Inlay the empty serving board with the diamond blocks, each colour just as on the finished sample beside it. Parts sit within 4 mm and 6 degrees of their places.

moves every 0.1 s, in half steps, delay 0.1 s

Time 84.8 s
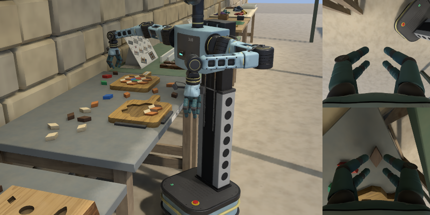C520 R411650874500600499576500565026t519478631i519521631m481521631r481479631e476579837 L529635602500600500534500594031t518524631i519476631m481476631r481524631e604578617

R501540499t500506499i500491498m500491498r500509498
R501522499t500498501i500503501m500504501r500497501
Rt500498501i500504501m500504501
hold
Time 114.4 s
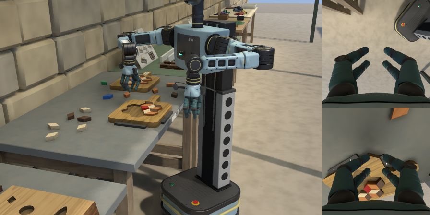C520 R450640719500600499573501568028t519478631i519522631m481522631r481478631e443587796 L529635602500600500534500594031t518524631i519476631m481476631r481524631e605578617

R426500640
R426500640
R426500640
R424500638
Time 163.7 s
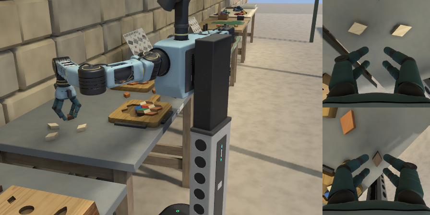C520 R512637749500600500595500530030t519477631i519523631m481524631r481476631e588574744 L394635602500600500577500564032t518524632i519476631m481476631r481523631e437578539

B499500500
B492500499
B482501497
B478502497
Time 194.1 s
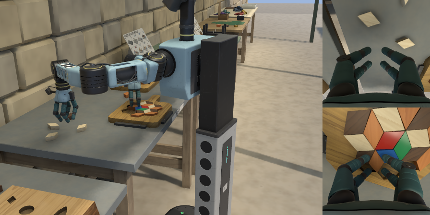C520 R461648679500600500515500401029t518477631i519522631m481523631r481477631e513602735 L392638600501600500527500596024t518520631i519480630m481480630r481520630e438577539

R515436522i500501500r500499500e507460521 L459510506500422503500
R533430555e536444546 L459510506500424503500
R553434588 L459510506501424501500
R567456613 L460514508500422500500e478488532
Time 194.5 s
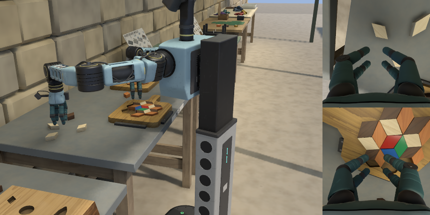C520 R465637687499600500515500401031t518476631i519524631m481524631r481476631e518594742 L384640600501600500481500598027t518521631i519478631m481479631r481521631e435576544

R575478625499500499500 L462522509499422501500e474490536
R576494629 L460532505499422501500
R576498629 L463544505499424501500
R575500628 L469552502500434503500
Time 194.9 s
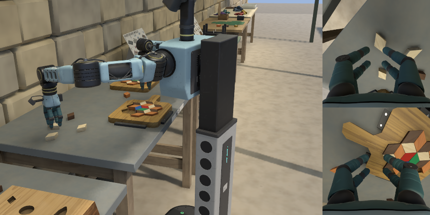C520 R477634709499600499515499401031t518476631i519524631m481524631r481476631e541591751 L377646602501600500438501578027t518521631i519478631m481479631r481521631e431576550

R576500629 L480552502500448503500
R576500629 L490546501500468503500
R577500631 L499534501501484501500
R576500629 L500520500
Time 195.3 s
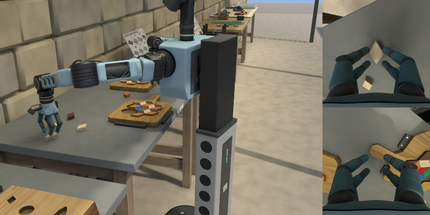C520 R490634731500600499515499401031t518476631i519524631m481524631r481476631e564586752 L374654602500600500421500561027t518521631i519478631m481479631r481521631e428578553

R575500628 L501508499500498500500
R571500621
R565500609
R552500586
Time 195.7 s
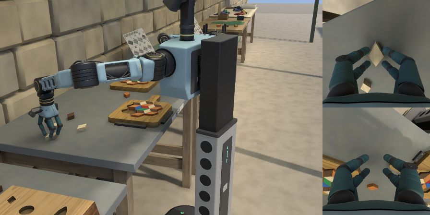C520 R502634753500600499516499401031t518476631i519523631m481524631r481476631e579582749 L374655602501600500420501560027t518521631i519478631m481479631r481521631e428578553

R538500563
R523500536
L501500499
R504500504
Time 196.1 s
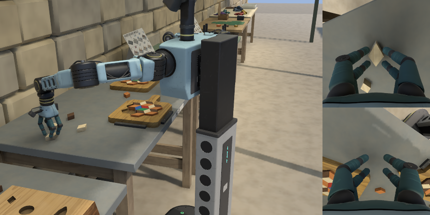C520 R507634761500600499515499401031t518476631i519523631m481524631r481476631e583580747 L374655602500600500420500560027t518521631i519478631m481479631r481521631e428578553

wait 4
R500498497
hold
hold
hold
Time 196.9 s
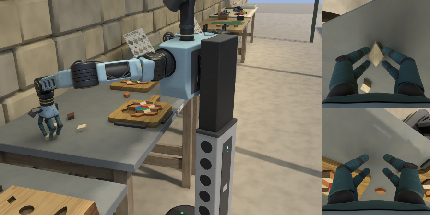C520 R507634761500600500515500401031t518476631i519523631m481524631r481476631e582580747 L374656602500600500420501560027t518521631i519478631m481479631r481521631e428578553

R503500497 L503500500t500495500i500504500m500504500r500496500
L503502500
Lt500495500i500504500m500504500r500496500
L503502500t500495500i500504500m500504500r500496500
Lt500495500i500504500m500504500r500496500
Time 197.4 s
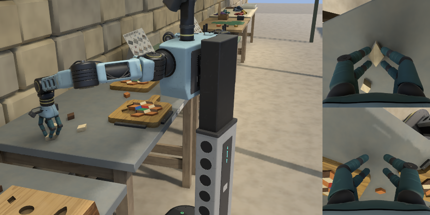C520 R507635761500600500515500401031t518476631i519523631m481524631r481476631e582580747 L374656602500600500420500560018t518516631i519482631m481482631r481518631e428578553

Lt500495500i500504500m500504500r500496500
Lt500501500i500499500m500499500r500496500
Lt500498499i500502500m500501500r500499500
Lt500493497i500509497m500509497r500493497
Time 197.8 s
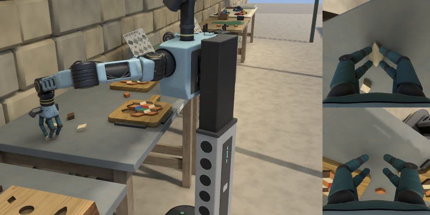C520 R507635761500600500515500401031t518476631i519523631m481524631r481476631e582580747 L374656602500600500420500560015t518514632i519483631m481483631r481514631e428578553

L501498499
L501488499
L503474500r500495498
L510454504501498501500t500496499i500506498m500506498r500495499
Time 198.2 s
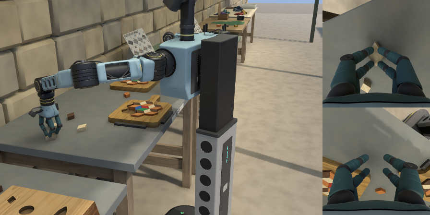C520 R507635761500600500515500401031t518476631i519523631m481524631r481476631e582580747 L374655602500600500420501560006t519510630i519488630m481488630r481511629e428578553

L522436512501496501500t500495498i500507497m500507497r500493498
L546432528500494500500t500494498i500509497m500508497r500492497
L571438543500490500500t500493497i500510496m500510496r500491496
L595458559499488499500i500511495m500511495r500490495
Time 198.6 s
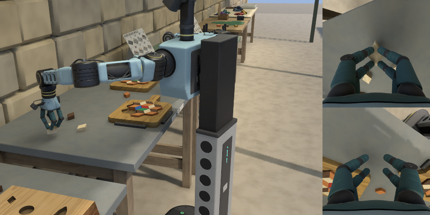C520 R507634761500600500515500401031t518476631i519523631m481524631r481476631e582580747 L379645605500600500419500558006t519510630i519488630m481488630r481511630e430575550

L610476569499488499500t500492497i500512495m500512495r500488495
L620490574499488499500t500491496i500514494m500513494r500487494e497488506
L623496577501488499500i500515493m500515493r500486493
L624500575501486499500t499490496i500516493r500485493
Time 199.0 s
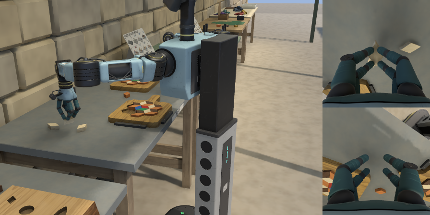C520 R507634761500600500515500401031t518476631i519523631m481524631r481476631e582580747 L397640617499600499414499552005t519510630i519488630m481488630r481511630e431574550

L624500575501486499500
L624500575500488497500
L624500575500488497500e470486564
L624502575502488496500e470482576
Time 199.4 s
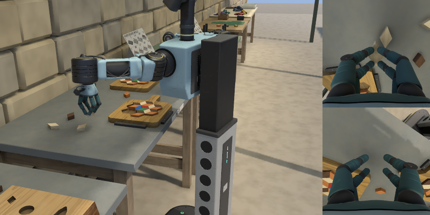C520 R507635761500600500515500401031t518476631i519523631m481524631r481476631e582580747 L418640631499600499411499545005t519509630i519488630m481488630r481511630e426572557

L624500575503488497500e471480586
L624500575501488499500
L624500575501488499500
L617506571501488499500
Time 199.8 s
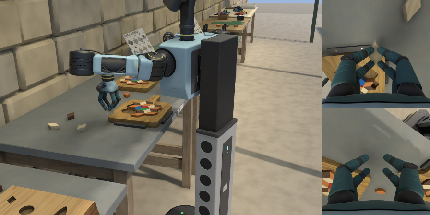C520 R507635761500600500515500401031t518476631i519523631m481524631r481476631e582580747 L439640644499600499408499538005t519509630i519488630m481488630r481511630e422569574

L606512565503488497500
L585516552502490496500
R500498497 L564518536500492497500
L538514519
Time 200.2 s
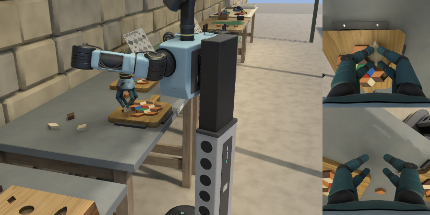C520 R507635761500600500515500401031t518476631i519523631m481524631r481476631e582580747 L456642655499600499405500532005t519509630i519488630m481488630r481511630e421569591

L518508508501498499500t499492496i500513494m500513494r500488494e501500518
L506502500t499494497i500510496m500510496r500490496e501496504
hold
hold
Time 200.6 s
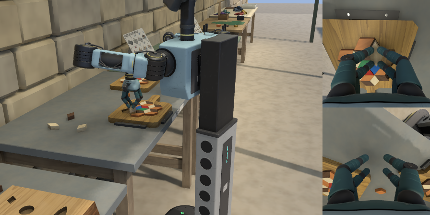C520 R507635761500600500515500401031t518476631i519523631m481524631r481476631e582580747 L460644657500600500405500530005t519510630i519488630m481488630r481511630e421569594

hold
L500502497500504500500
L499506496500508500500
L499510496500508500500
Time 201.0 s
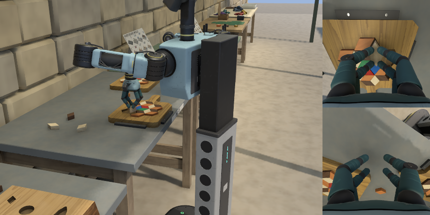C520 R507635761500600500515500401031t518476631i519523631m481524631r481476631e582580747 L459644657500600500405500532005t519510630i519488630m481488630r481511630e421569594

L500514497
L501514499
L504512499
L507508499
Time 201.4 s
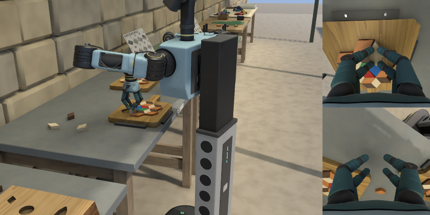C520 R507635761500600500515500401031t518476631i519523631m481524631r481476631e582580747 L460647657500600499406500534005t519510630i519488630m481488630r481511630e421571594

L507506499
L506508497
L503510497
L501512499
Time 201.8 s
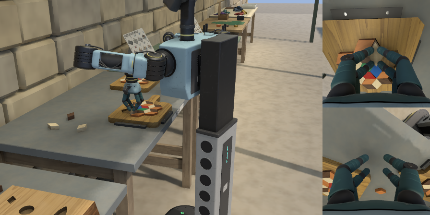C520 R507635761500600500515500401031t518476631i519523631m481524631r481476631e582580747 L461648657500600499406500534005t519510630i519488630m481488630r481511630e421571595

L502512496
L502510493
L502506493
hold
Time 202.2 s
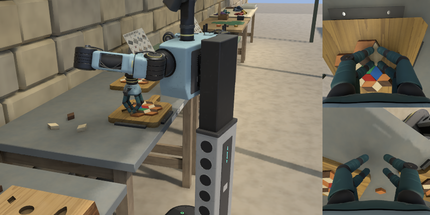C520 R507635761500600500515500401031t518476631i519523631m481524631r481476631e582580747 L461650656500600499406500534005t519510630i519488630m481488630r481511630e421572595

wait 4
L500500494
hold
hold
Lt499492497i500512495m500512495r500488495
Lt499491496i500514494m500514494r500487494
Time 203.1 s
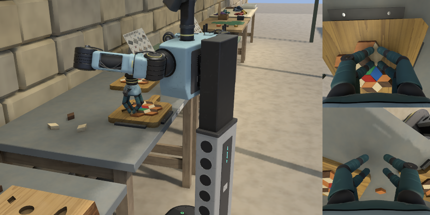C520 R507635761500600500515500401031t518476631i519523631m481524631r481476631e582580747 L460650656500600500406500534005t519510630i519488630m481488630r481511630e421572595

Lt499490495i500516492m500516492r500485492
Lt499491495i500514493m500514493r500486493
Lt499498498i500507497m500506497r500494497
L502502496t499507500i500496500m500495500r500505500
Lt499512501i500490501m500490501r500510501
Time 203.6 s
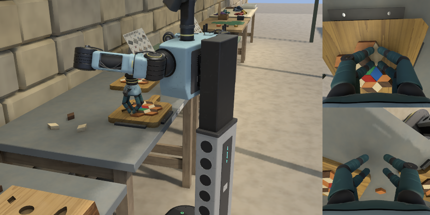C520 R507635761500600500515500401031t518476631i519523631m481524631r481476631e582580747 L461651656500600500406500534006t519511629i519489630m481489629r481512630e421572595

L500496497t500512502i500488502m500488502r500511502
L499482499t500507501r500508501
L496466498i500495501
L489448500i500499500m500499500r500501500
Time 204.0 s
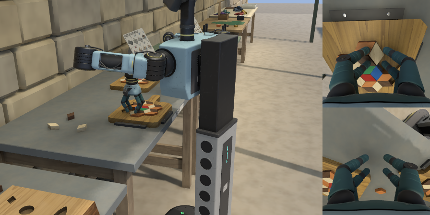C520 R507635761500600500515500401031t518476631i519523631m481524631r481476631e582580747 L460648656500600500406500534028t519522631i519478631m481478631r481522631e421571594

L466444499
L425460502500498500500t500499500
L387482506
L365496507500496500500e498502458
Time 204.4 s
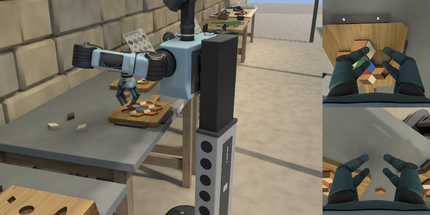C520 R507635761500600500515500401031t518476631i519523631m481524631r481476631e582580747 L450641657500600500406500534028t519522631i519478631m481478631r481522631e421569588

L358500508501496501500e499504470
L358500508501496501500e499506482
L358500508e499510496
L358500508500496503500e498510507
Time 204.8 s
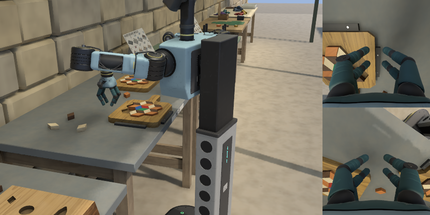C520 R507635761500600500515500401031t518476631i519523631m481524631r481476631e582580747 L425641659501600500405501532027t519521631i519478631m481478631r481522631e420570584

L360504506e498512518
L358510508500496503500e499514528
L361522508
L364538508500496503500
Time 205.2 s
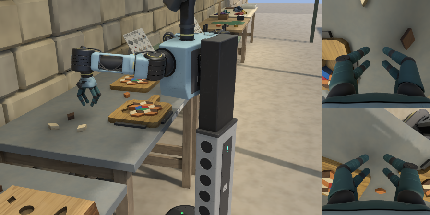C520 R507635761500600500515500401031t518476631i519523631m481524631r481476631e582580747 L400642661501600499405502530027t519521631i519478631m481478631r481522631e420573588

L378550508
L408556505501496504500
L439552503
L469544499
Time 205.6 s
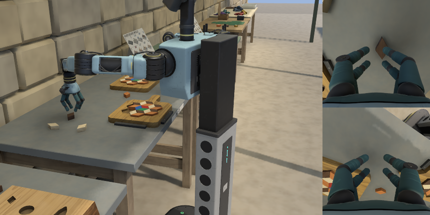C520 R507635761500600500515500401031t518476631i519523631m481524631r481476631e583580747 L382651662501600500404501528027t519521631i519478631m481478631r481522631e421579598

L487534498
hold
hold
hold
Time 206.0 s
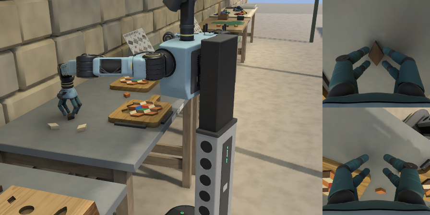C520 R507635761500600500515500401031t518476631i519523631m481524631r481476631e583580747 L380656662500600500404500528027t519521631i519478631m481478631r481522631e421582600

hold
L501502499500494500500t500497500i500504500m500503500r500497500
L501504499500490500500t500496500i500505500m500505500r500495500
Lt500496500i500505500
Lt500496500i500505500m500505500r500495500
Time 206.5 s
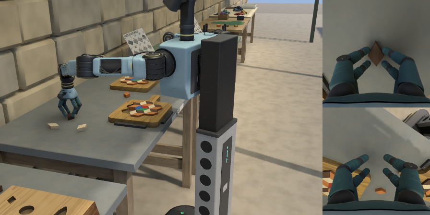C520 R507635761500600500515500401031t518476631i519523631m481524631r481476631e583580747 L380656662500600500403500524021t519518631i519481631m481481631r481519631e421582600

Lt500496500i500505500m500505500r500495500
Lt500495500i500505500r500495500
Lt500499500i500501500m500501500r500499500
Lt500495498i500509496m500507497r500493497
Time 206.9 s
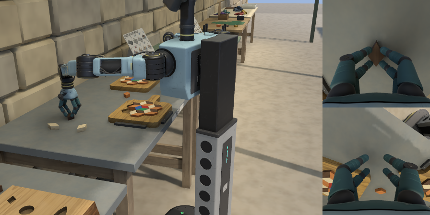C520 R507635761500600500515500401031t518476631i519523631m481524631r481476631e583580747 L380656662500600500403500523015t519515631i519484632m481485631r481515631e421582600

Li500510496m500508497r500492497
L500498497
L500488497i500507498
L501476499t500497499i500506498m500505498r500495498
L509454497501510499500t500496499i500507498m500506498r500493498
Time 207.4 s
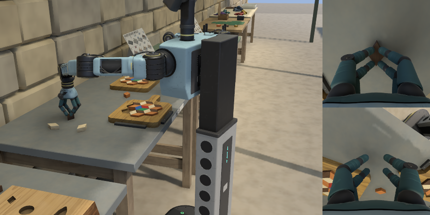C520 R507635761500600500515500401031t518476631i519523631m481524631r481476631e582580747 L380654662500600500403500523007t519512630i519489630m481489629r481511630e421581600

L520438498501524499500i500508497m500507498r500492497
L541432500500546500500t500495498i500509496m500508497r500491496
L564438503500564500500t500494497i500511495m500509496r500490495
L583456506500576500500t500493497i500512495m500510495r500488495
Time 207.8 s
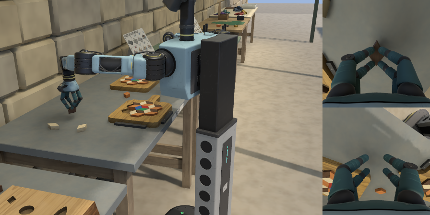C520 R507635761500600500515500401031t518476631i519523631m481524631r481476631e583580747 L386644663500600500411500545007t519512630i519489630m481490630r481511630e420576595

L596476508500580500500t500492497i500513494m500512495r500487494
L603492510500582500500i500514493m500513494r500486494
L607496511499582499500t499491496i500516492m500514493r500485492e500490492
L609498510499582499500m500515493r500484492e502488496
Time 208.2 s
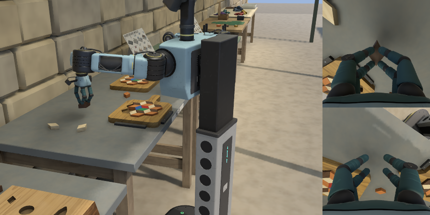C520 R507635761500600500515499401031t518476631i519523631m481524631r481476631e582580747 L403641665499600500442499582007t519512630i519489630m481490630r481511630e420573591

L609500510500582497500
L607502508500582497500
L607500508500582497500
L607500508499582499500
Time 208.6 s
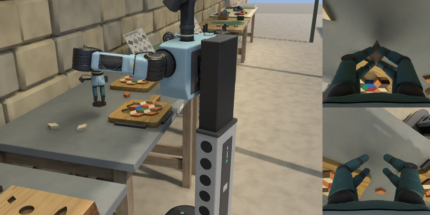C520 R507635761500600500515500401031t518476631i519523631m481524631r481476631e582581747 L422641667499600500488500599007t519512630i519489630m481490630r481511630e420572591

L609500510500582500500
L609500510500582500500
L606500510500582497500
L599504508500580497500e507496543
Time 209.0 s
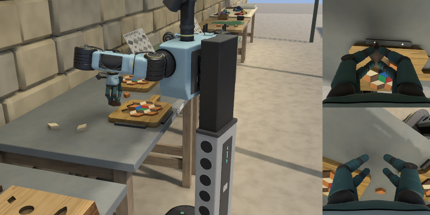C520 R507635761500600500515500401031t518476631i519523631m481524631r481476631e582581747 L441641669499600500537500593007t519512630i519489630m481490630r481511630e421572596

L589510506500574497500e506500538
L572516503500562500500
L554518501501546499500
L531512501501528499500t499492497i500513494m500512494r500487494
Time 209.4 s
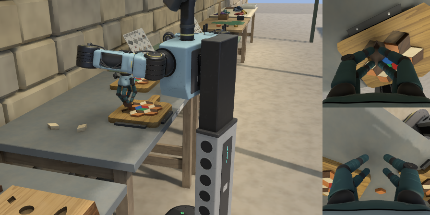C520 R507635761500600500515500401031t518476631i519523631m481524631r481476631e582580747 L454643670499600500570501571007t519512630i519489630m481490630r481511630e422572603

Lt499494498i500511496m500509496r500490496
hold
hold
L500500497i500511495
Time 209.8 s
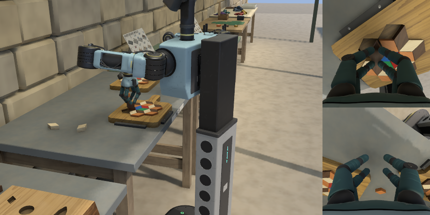C520 R507635761500600500515500401031t518476631i519523631m481524631r481476631e582580747 L456644670500600500574500567007t519512630i519489630m481490630r481511630e422572603

L503502497500498500500
L503506497
L503508497500498500500
L501510499
L500512497
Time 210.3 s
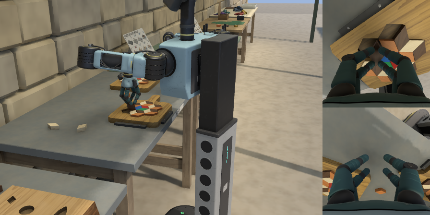C520 R507635761500600500515500401031t518476631i519523631m481524631r481476631e582580747 L456645670500600500574500568007t519512630i519489630m481490630r481511630e422573604

L504512496
L510508496
L511506497
L507508499
